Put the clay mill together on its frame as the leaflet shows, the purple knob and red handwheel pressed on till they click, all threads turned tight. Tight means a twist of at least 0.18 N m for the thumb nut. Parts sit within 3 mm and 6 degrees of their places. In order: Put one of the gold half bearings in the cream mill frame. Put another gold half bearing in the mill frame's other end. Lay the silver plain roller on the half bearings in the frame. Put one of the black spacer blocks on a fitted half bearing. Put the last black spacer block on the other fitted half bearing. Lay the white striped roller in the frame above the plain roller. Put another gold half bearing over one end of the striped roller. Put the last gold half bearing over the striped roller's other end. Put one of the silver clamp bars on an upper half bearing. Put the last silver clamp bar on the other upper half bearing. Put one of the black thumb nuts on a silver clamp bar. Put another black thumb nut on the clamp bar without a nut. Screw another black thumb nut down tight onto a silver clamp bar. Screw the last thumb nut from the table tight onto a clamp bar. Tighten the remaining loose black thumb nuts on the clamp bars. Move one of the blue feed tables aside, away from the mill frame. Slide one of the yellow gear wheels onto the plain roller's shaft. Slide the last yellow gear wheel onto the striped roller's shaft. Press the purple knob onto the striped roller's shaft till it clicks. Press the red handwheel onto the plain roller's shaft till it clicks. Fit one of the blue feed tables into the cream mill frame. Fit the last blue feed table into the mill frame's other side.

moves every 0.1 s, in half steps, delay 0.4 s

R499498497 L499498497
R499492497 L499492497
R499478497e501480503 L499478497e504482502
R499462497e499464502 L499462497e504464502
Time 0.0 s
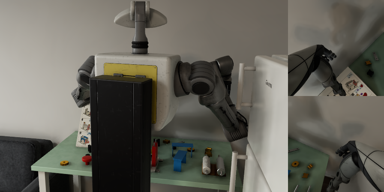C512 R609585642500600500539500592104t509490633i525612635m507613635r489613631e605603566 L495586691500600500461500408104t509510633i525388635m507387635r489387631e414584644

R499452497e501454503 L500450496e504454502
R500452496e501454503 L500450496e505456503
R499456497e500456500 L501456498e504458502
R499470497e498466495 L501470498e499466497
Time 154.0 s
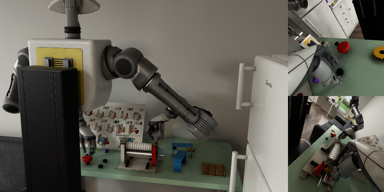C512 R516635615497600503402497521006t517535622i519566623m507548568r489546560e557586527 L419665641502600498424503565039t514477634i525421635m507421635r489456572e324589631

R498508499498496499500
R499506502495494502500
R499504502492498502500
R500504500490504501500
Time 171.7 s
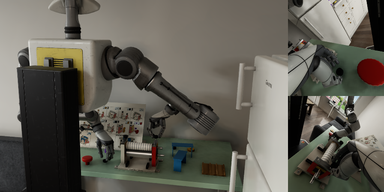C512 R517632622496600501402496518016t516534634i526567635m506566635r489547560e560583535 L446665625502600498424503565040t514477634i526421635m507421635r489456572e344603627

R499500497499500502500t499517495
R499504497t499515495i498492497m499494497
R499508497t499512496i499494498m499495498
R498510499t499512496m500495498
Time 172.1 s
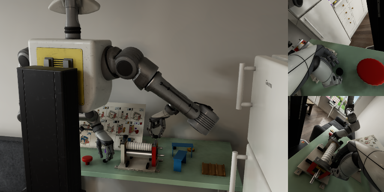C512 R517632622496600501402496518017t516534634i526567635m507566635r489547560e560583535 L446665625502600498424503565040t514477634i526421635m507421635r489456572e344603627

R498508499t499512497i499493498
R498508499t499512497
Rt499512497
Rt499512497
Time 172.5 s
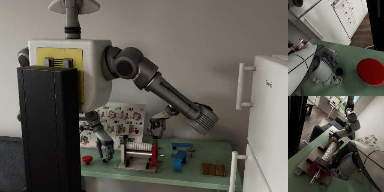C512 R517634622495600501402495518017t516533634i526567635m506566635r489547560e560583535 L446665625502600498424503565040t514477634i526421635m507421635r489456572e344603627

R499498497t499513496m500494498
Rt499511497
Rt499511497 L498502499t500498500i500503500m500503500
Rt499513496i498492498 L501512498499500497500t501494500i500506500m500507500
Rt499515495i498491497m499492497 L501516498t501491500i500509500m500510500
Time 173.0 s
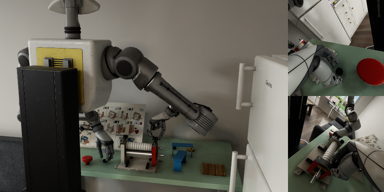C512 R517635622495600501402495518017t516534634i526567635m507567635r489547560e560584535 L446665625502600498424503565040t514477634i526421635m507421635r489456572e344603627

Rt499517494i498490496 L498516499t502490501i500510500m500510500
Rt499514495i499491497m500493497 L498510499t501491501i500505500m500505500
Rt498511497i499493498m500494498 Lt500502500i500505500m499500500
Rt498512497 Lt500497499i499501500m499503499
Rt499514496i498492498m500493498 Lt501489496i499505498m499507497r500500497
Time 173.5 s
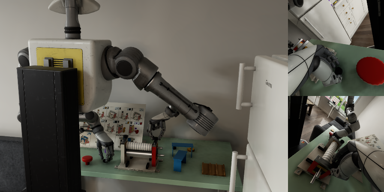C512 R517635622495600501402495518017t516534634i526567635m507567635r489547560e560584535 L447667625503600498424504565028t515472634i526428635m507428635r489456572e345603626

Rt499512497i498493498m500494498 Lt502482494i499506497m500509496
Rt498511497 Lt501482495i499507498r500500497
Rt499513496i499492497m500493497 Lt501483495m500509497r500500497
Rt499507498i499496499m500497499 L501486498t501483495i499508498r500500497
